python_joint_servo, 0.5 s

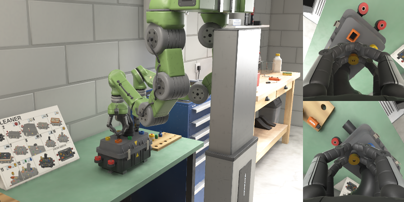R joints -15 -28 63 74 126 140 3, 418 -108 966, 0 0 -100, -73 68 0, 2, tips 18 -12 144, 18 7 142, -18 20 147, -18 -19 147. L joints -22 -14 43 84 117 152 -7, 420 60 965, -1 0 -100, 83 56 -1, 0, tips 19 6 142, 18 -2 140, -18 -16 146, -18 17 145. Torso joints 832. Base. Camera -584 1255 1480, 55 -80 -23, -82 -57 1
right.servo_j([-0.260, -0.484, 1.096, 1.292, 2.193, 2.451, 0.058])
right.gripper.move(0.002)
right.move_thumb(0.018, -0.012, 0.144)
right.move_index(0.018, 0.007, 0.142)
right.move_middle(-0.018, 0.020, 0.147)
right.move_ring(-0.018, -0.019, 0.147)
left.servo_j([-0.381, -0.244, 0.758, 1.474, 2.041, 2.651, -0.130])
left.gripper.move(0.000)
left.move_thumb(0.019, 0.006, 0.142)
left.move_index(0.018, -0.002, 0.140)
left.move_middle(-0.018, -0.016, 0.146)
left.move_ring(-0.018, 0.017, 0.145)
torso.move(0.832)
base.move(0.000, 0.000, 0.000)

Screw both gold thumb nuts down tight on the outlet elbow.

right.servo_j([-0.259, -0.484, 1.096, 1.293, 2.194, 2.451, 0.057])
right.gripper.move(0.021)
right.move_thumb(0.018, -0.018, 0.147)
right.move_index(0.018, 0.018, 0.147)
right.move_middle(-0.018, 0.017, 0.146)
right.move_ring(-0.018, -0.018, 0.147)
left.servo_j([-0.371, -0.260, 0.813, 1.422, 2.071, 2.614, -0.392])
left.move_thumb(0.019, 0.011, 0.143)
left.move_index(0.018, -0.006, 0.142)
left.move_middle(-0.018, -0.003, 0.141)
left.move_ring(-0.018, 0.004, 0.141)
base.move(0.000, 0.000, -0.001)
